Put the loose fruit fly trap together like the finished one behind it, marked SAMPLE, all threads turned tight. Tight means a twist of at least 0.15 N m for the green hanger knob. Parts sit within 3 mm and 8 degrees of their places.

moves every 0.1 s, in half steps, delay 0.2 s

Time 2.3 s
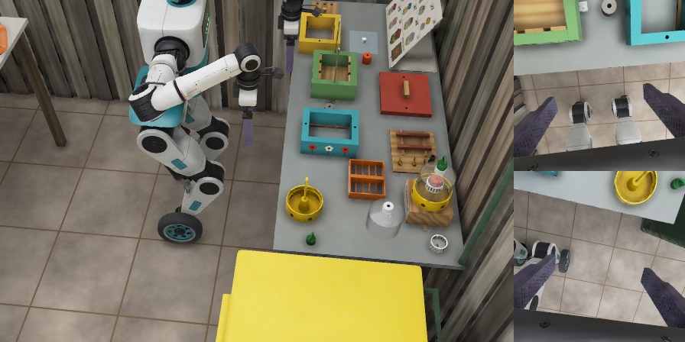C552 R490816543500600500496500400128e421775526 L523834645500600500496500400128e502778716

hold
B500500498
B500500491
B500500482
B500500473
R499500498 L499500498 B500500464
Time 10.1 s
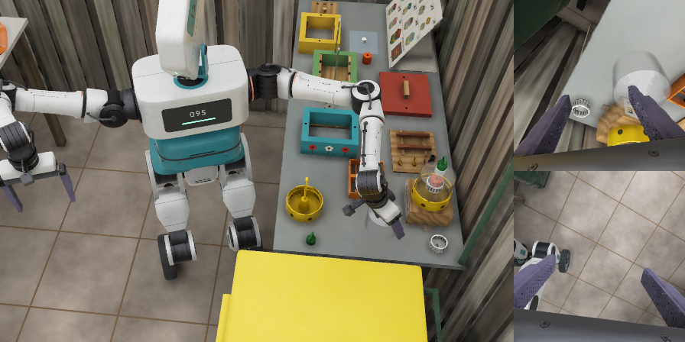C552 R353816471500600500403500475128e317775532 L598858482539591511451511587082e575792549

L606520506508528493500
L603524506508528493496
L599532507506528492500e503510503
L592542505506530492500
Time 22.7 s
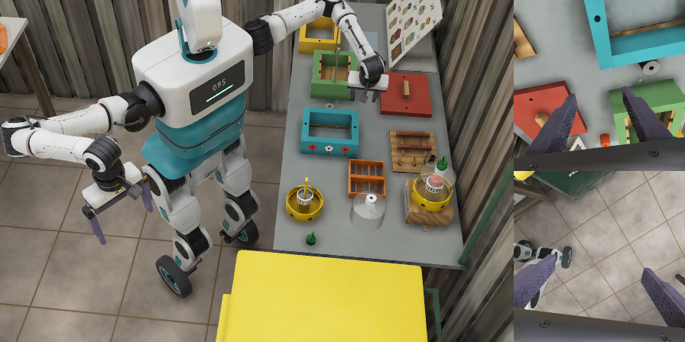C552 R415796441500600500427500431128e355755477 L591858621506590542401499516067e556784657

L543506601497502500497
L537506603497502500500
L530506604494502500500
L524506607494502500500
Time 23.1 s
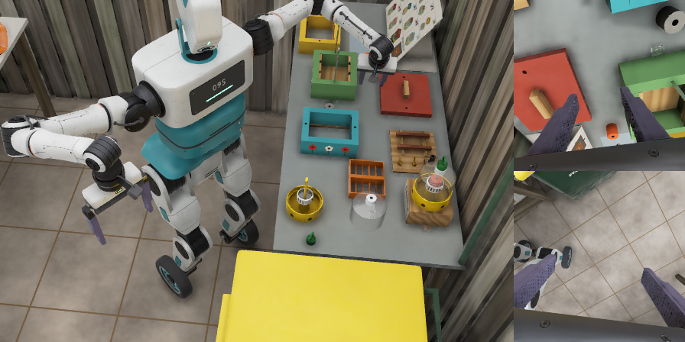C552 R415796441500600500427500431128e355755477 L601860643506592539401499517063e545790668

L517504607496502498500
L512504609497502500500
L508506610497502500497
L507506608496502498500e468514515
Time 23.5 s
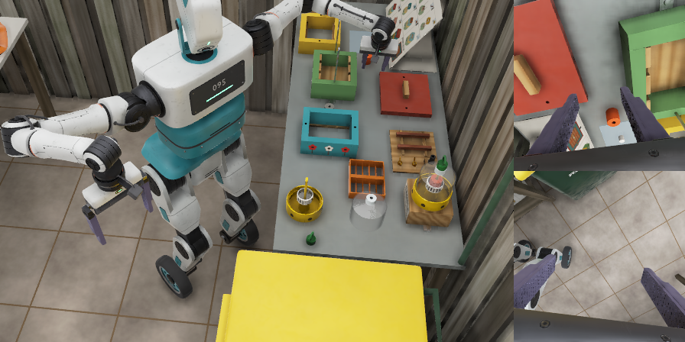C552 R415796441500600500427500431128e355755477 L605861667506593535402499518063e535793675

L505508607496502498496e475510511
L505514607496502501500e485506505
L505524604496500501500e499508498
L507544587496500501500
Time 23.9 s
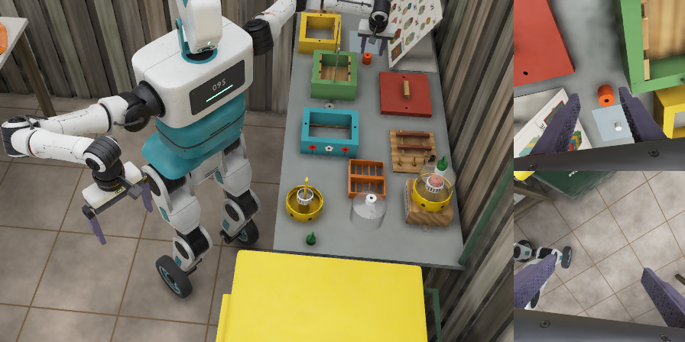C552 R415796441500600500427500431128e355755477 L606863690506595531402500519059e528795678

L505560567497502500500
L505556536497502500500
L504542510499502498500
L502520499
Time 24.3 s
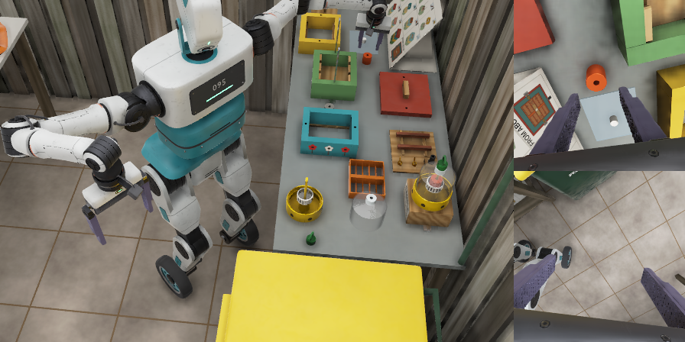C552 R415796441500600500427500431128e355755477 L607873708505596528402499520059e530796677

L499506498
hold
hold
hold
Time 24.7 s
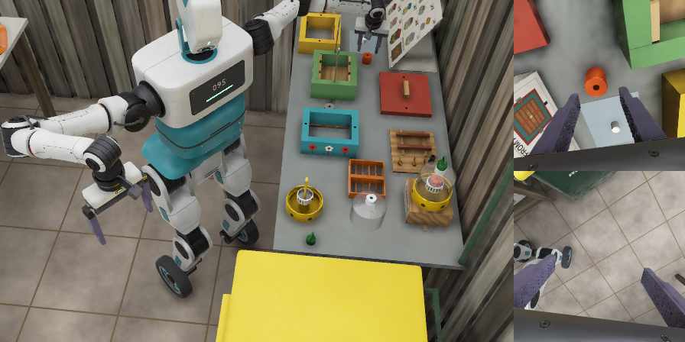C552 R415796441500600500427500431128e355755477 L607877708506596527402500521059e531797676

hold
L504512499
L507522499
L506526500
L500524500500500500470
L500518500
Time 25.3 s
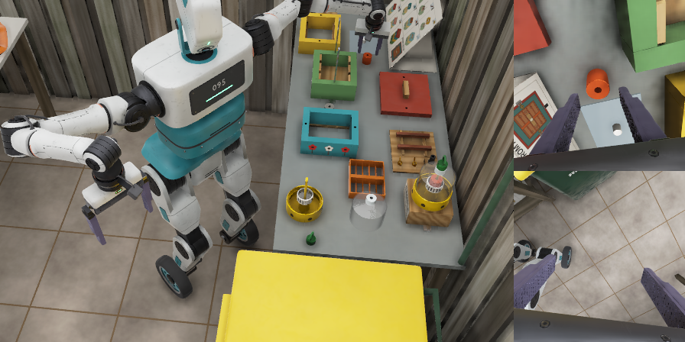C552 R415796441500600500427500431128e355755477 L608879708506596527402500520059e532798675

L500512500
L502506499
hold
hold
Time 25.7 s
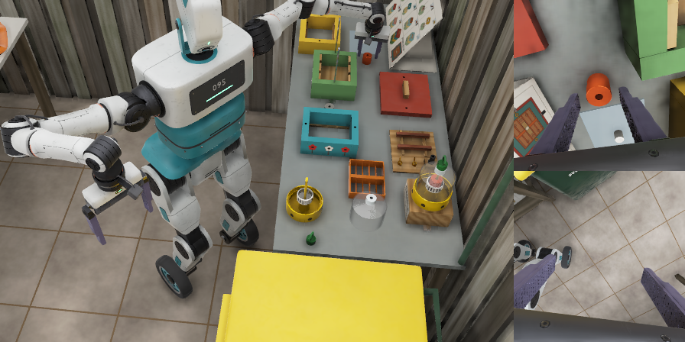C552 R415796441500600500427500431128e355755477 L608883708506596527402500520055e534798674

hold
L498500501500500500494
hold
hold
hold
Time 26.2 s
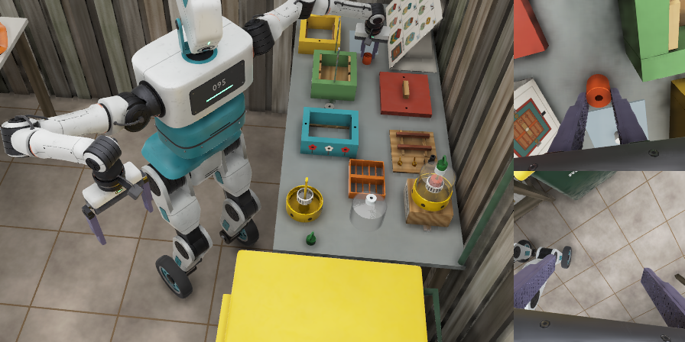C552 R415796441500600500427500431128e355755477 L608884708506596527402500520033e533799674

L500486500
L500468494
L497448476
L495434454e478492514
L492440430498500501500
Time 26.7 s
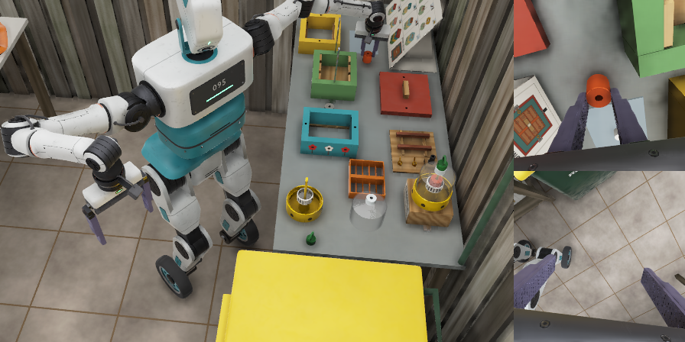C552 R415796441500600500427500431128e355755477 L608880708506596527402500521033e532798675

L489458409
L487472397
L488480394
L489484393e513502494
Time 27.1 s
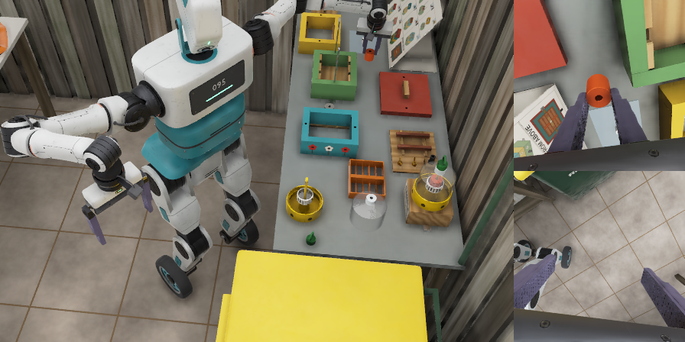C552 R415796441500600500427500431128e355755477 L607868693506596527402500521033e528796678

L489486393
L489486393
L488486391
L488484391
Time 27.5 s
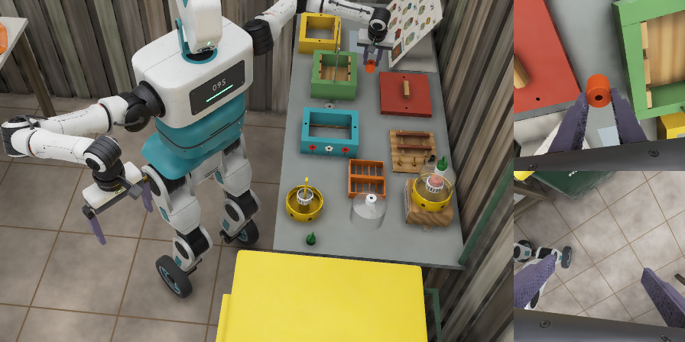C552 R415796441500600500427500431128e355755477 L604864671506596527402500521033e529795677

L485484394e538494477
L483484395
L482484397
L476484396
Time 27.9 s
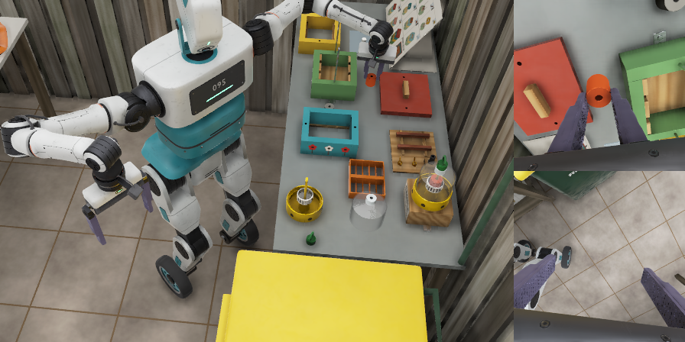C552 R415796441500600500427500431128e355755477 L601861647506596527402500521033e537793674

L473484396
L470484399
L467484401
L464484401
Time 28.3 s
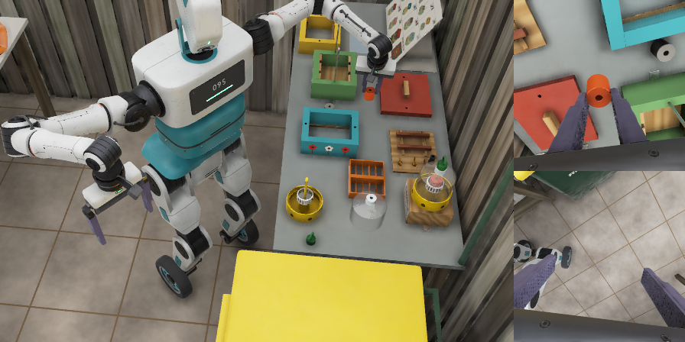C552 R415796441500600500427500431128e355755476 L596857625506596527402500521033e547788666

L462484401
L459482404
L454482405e542466429
L451484407e538464428
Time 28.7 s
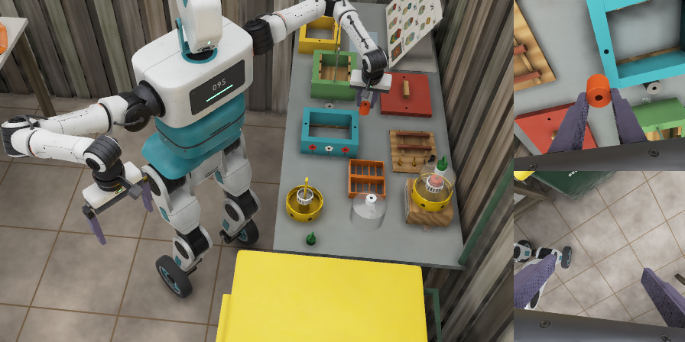C552 R415796441500600500427500431128e355755476 L589853603506596527402500521033e558782655

L450484409
L447484408
L444484411
L441484414e518470408
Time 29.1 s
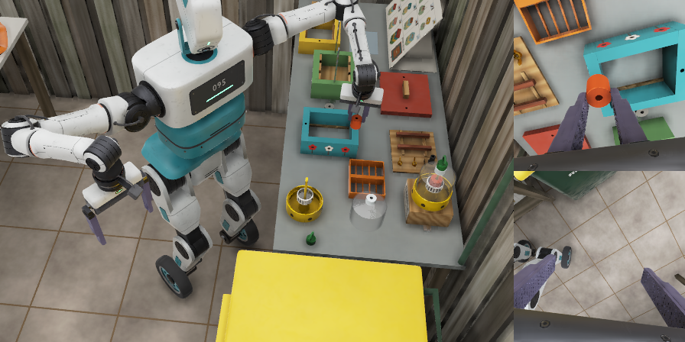C552 R415796441500600500427500431128e355755477 L578850583506596527402500521033e567774639

L438484413
L438482413
L437484415
L436484418
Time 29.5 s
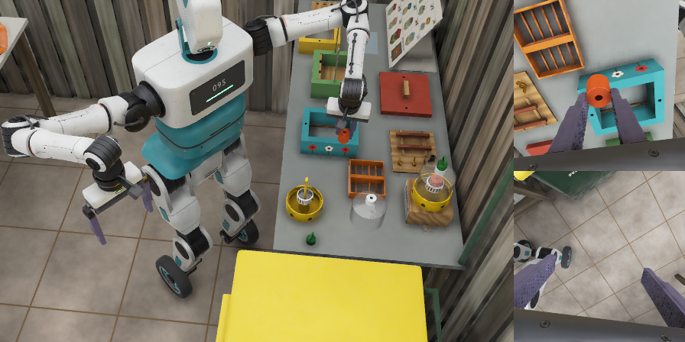C552 R415796441500600500427500431128e355755477 L565846563506596527402500521033e571768619

L436484418500500500500e487480403
L437484415e480480404
L438486416e474486406
L440488419e471492414
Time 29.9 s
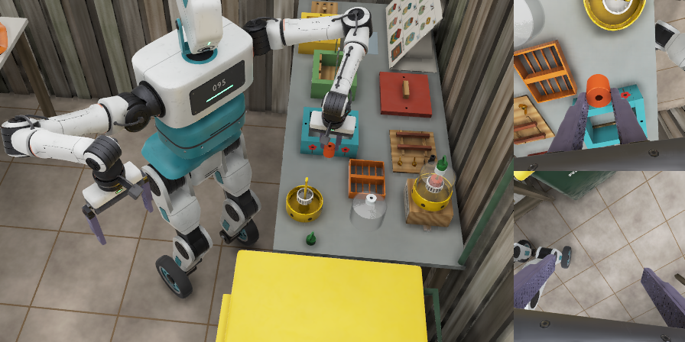C552 R415796441500600500427500431128e355755477 L551843545506596527402500521033e570764597

L444492427e469498421
L457498445e474502443
L475504466e484502466
L490504485
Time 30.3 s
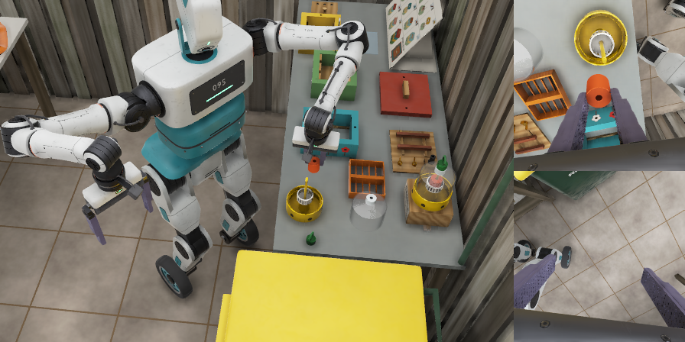C552 R415796441500600500427500431128e355755477 L538840528506596528402500521033e563762577

hold
hold
hold
L500504500
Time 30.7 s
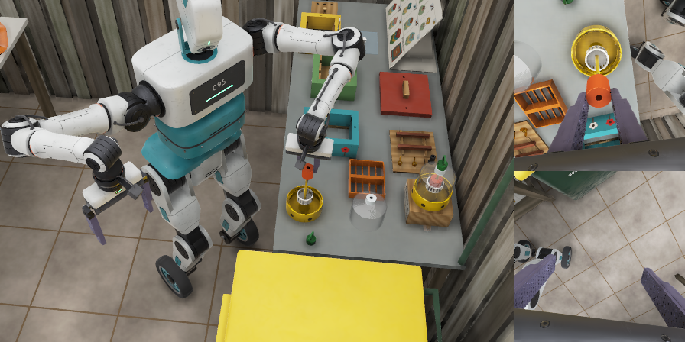C552 R415796441500600500427500431128e355755476 L535841523506596527402500521033e561763572

L499508498
L499514498
L500518500
L500520500
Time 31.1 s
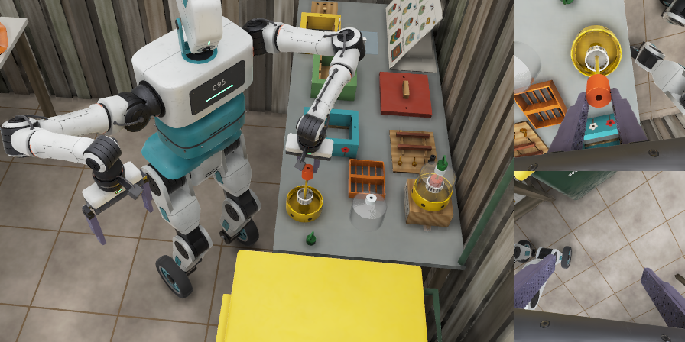C552 R415796441500600500427500431128e355755476 L535841523506596527402500521033e561763572

L500526500
L500540500
L500554500
L500570500
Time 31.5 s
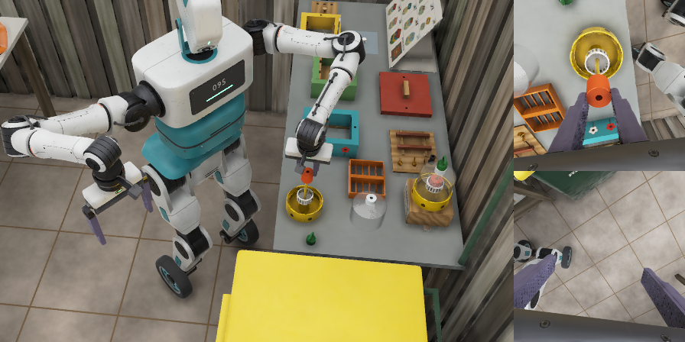C552 R415796441500600500427500431128e355755476 L535846523506596527402500521033e561766571

L500578500e498536486
L500572500e497530487
L500558500
L500538500
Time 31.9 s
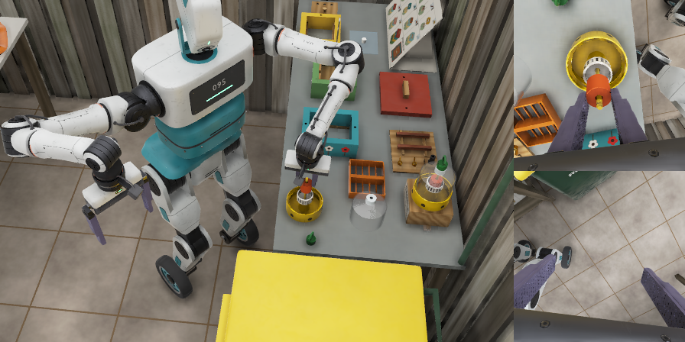C552 R415796441500600500427500431128e355755476 L535860523506596527402500521033e562773569

L502522499498500501521
hold
L500502500
hold
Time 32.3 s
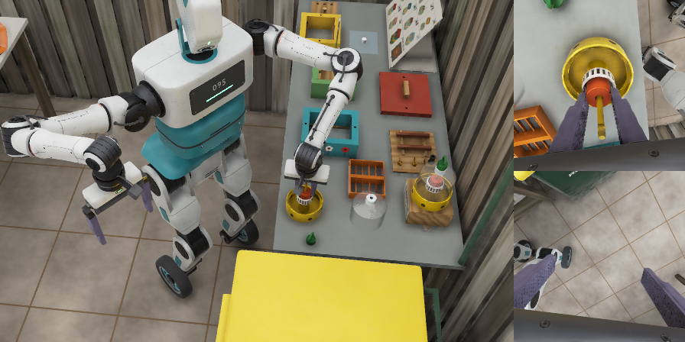C552 R415796441500600500427500431128e355755477 L535870523505596527402500521033e561778568

hold
hold
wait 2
L500486500499498498500
L500468500499496498500
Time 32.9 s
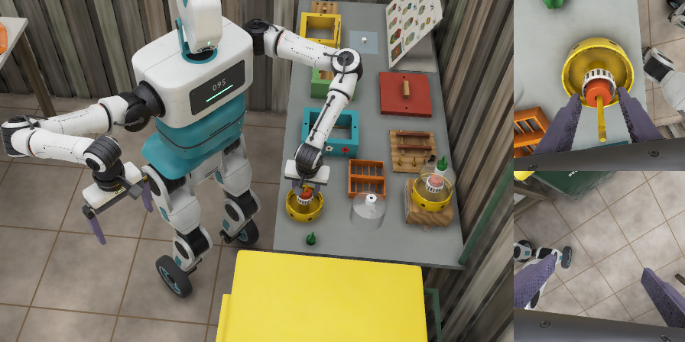C552 R415796441500600500427500431128e355755477 L535870523505596527402500521054e561778568

L502438499497494500500
L505416493493492501500
L512404487493490501500e505446527
L523404480490488501500
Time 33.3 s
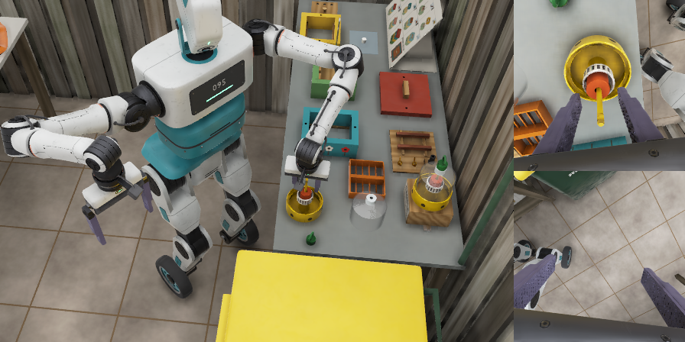C552 R415796441500600500427500431128e355755477 L535863522505597525402501518054e562774570

L541424465489486499500
L558452454487484501500
L575490449489484502500
L584518448490486501500e501518492
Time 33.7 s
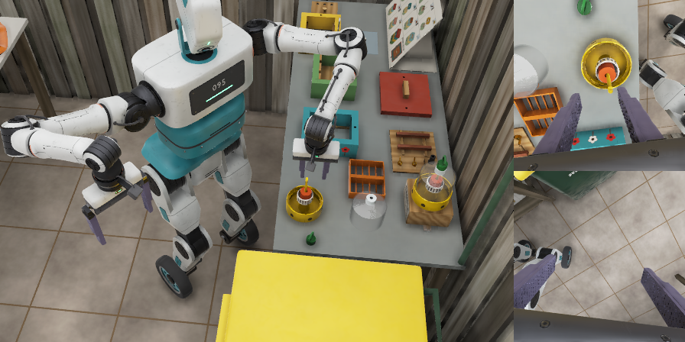C552 R415796441500600500427500431128e355755477 L540843518503598518400502509054e563765575

L593532461492488499500e502522493
L598534479490490498500e509526508
L602536499490490498500e514524519
L601534513490490498500
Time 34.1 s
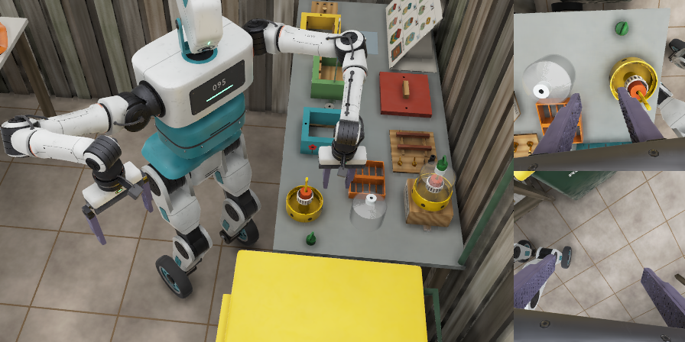C552 R415796441500600500427500431128e355755477 L558844508500599511400500498054e564768575

L592540518490490498500
L578544517492490499500
L547542512494492500500
L520534504494494500500
